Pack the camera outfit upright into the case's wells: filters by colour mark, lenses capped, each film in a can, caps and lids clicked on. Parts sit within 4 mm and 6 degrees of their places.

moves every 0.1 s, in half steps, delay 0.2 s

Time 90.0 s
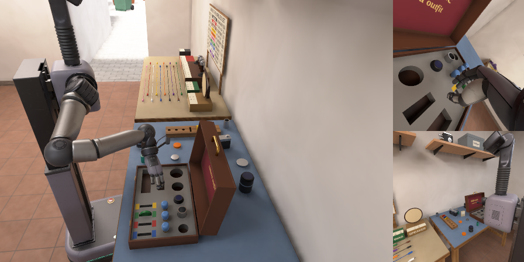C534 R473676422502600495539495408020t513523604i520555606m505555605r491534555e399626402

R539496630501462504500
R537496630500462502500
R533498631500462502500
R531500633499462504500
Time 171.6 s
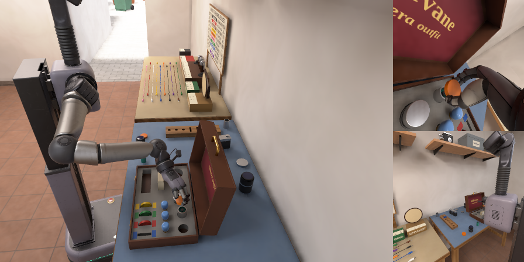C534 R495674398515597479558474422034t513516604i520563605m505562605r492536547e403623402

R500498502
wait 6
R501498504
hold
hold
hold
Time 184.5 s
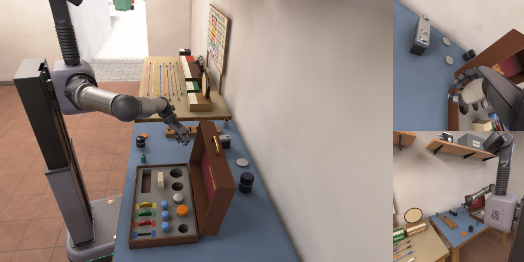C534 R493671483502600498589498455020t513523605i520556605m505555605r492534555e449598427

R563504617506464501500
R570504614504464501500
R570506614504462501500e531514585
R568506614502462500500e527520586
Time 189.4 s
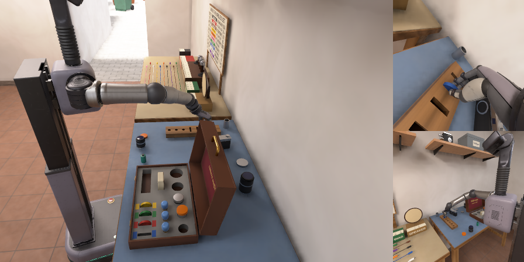C534 R521688544500600500599500513003t513531605i520547606m505547605r492534549e463610482

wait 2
R496486501m500495498r500501499
R496472501
R496454501
R492446499
R469444488e503464460
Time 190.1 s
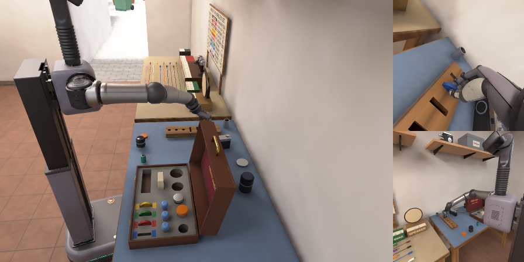C534 R521686544500600500599500513003t513531605i520547606m505548605r492536547e463609481

R443448474e502456440
R414458464502502500500
R398464460
R386474459
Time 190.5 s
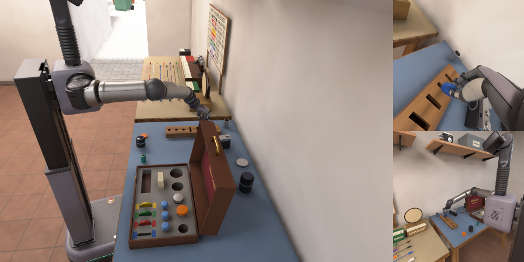C534 R517678542501600500599500513003t512531605i520546606m505548605r492536547e464603476

R384476461
R384474461
R390472463e488472450
R401474467498500502500e489478458
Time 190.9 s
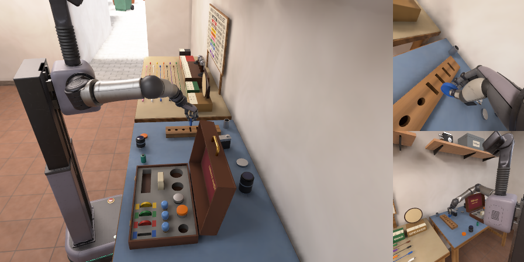C534 R499672535501600501599499512003t512531605i520546606m505548605r492536547e463595464

R419478473e492486471
R448486483
hold
hold
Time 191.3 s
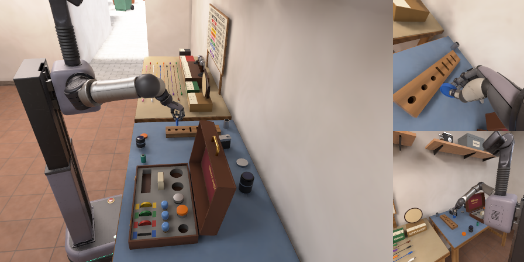C534 R482668529501600501599499512003t512531605i520546606m505548605r492536547e461591457

R498498502
hold
hold
B498495500
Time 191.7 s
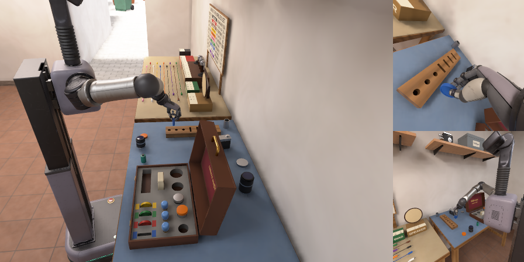C534 R479667528500600500599500512003t512531605i520546606m505548605r492536547e461591456

B496486500
B493474500
B490464499
B487455499
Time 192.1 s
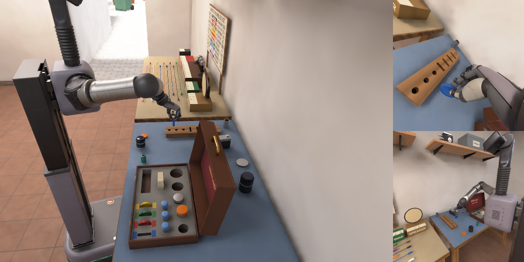C534 R479667525500600500599500512003t512531605i520546606m505548605r492536547e461591454

B484447499
B482441500
B481436499
B481433499
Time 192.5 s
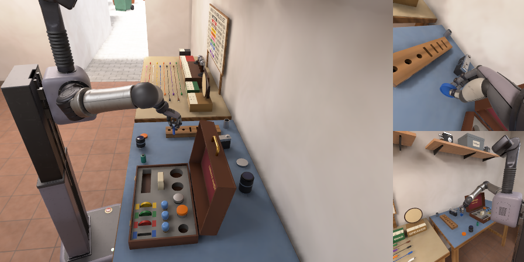C534 R481667504500600500599500512003t512531605i520546606m505548605r492536547e462591435

B481431499
B481432499
B481435499
B482440499
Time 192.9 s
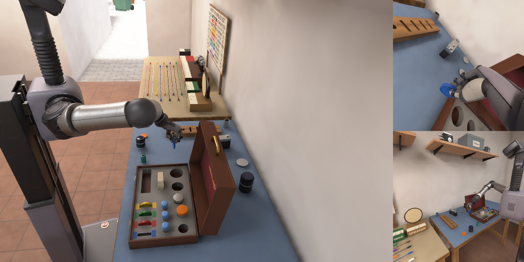C534 R483667475500600500599500512003t512531605i520546606m505548605r492536547e465591407

B484445499
B486453499
B489461500
B492471500
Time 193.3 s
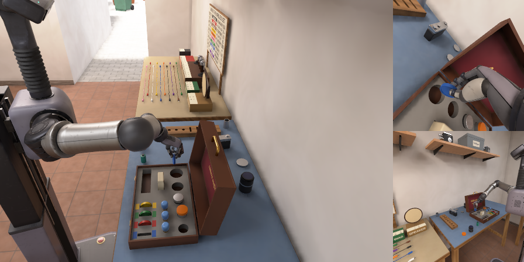C534 R485667449500600500599500511003t512531605i520546606m505548605r492536547e467591380

B495481500
hold
hold
hold
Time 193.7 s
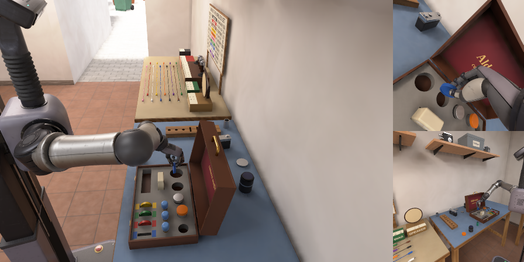C534 R486667437500600500599500511003t512531605i520546606m505548605r492536547e468591367

R495482505503494496500 B500499500
R494466501505488493500
R499458492512478487500
R506466485514470486500
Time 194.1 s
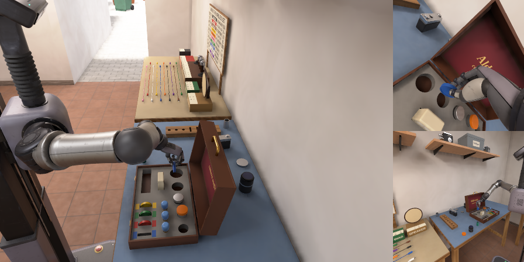C534 R486666438501600501599499513003t512531605i520546606m505548605r492536547e468590366

R511478477516464484500
R516488470518460484500
R517494466518458484500
R517498466518458486500
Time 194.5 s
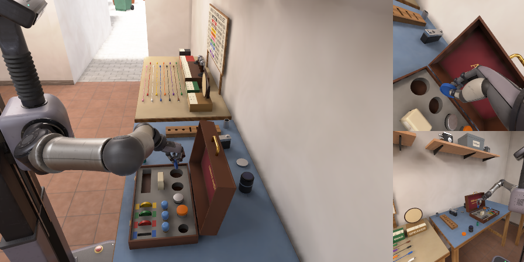C534 R488660436509599510595489530003t512531605i520546606m505548605r492536547e464589356

R512502471513458490500
R505504474511456493500
R497506475507454495500
R492508471503454496500e462512455
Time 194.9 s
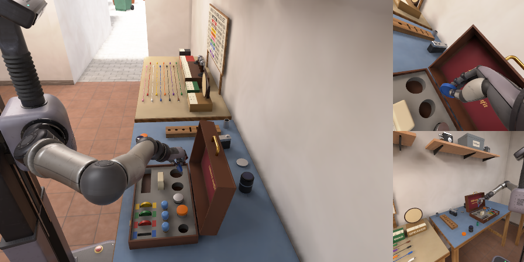C534 R491660430512597522583478551003t512531605i520546606m505548605r492536547e457594340

R483510461499454496500e461498461
R474512456496452497500t503514495i498491496r500501500
R467512447496452497500
R464512439497452496500
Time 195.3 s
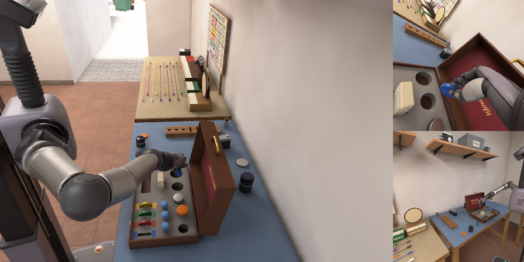C534 R489662424507596526565476572003t512531605i520546606m505548605r492536547e450596332

R465512427497454496500
R465510415495456495500
R460512406494456497500
R457514401494454497500
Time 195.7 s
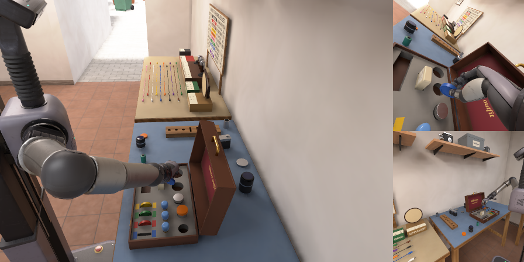C534 R483664413502596526541475588003t513531605i520546606m505548605r492537547e446581333

R451518397494452497500
R450522392492452497500e496478518
R448528390492454497500e499492508
R448536390494456497500e504506499
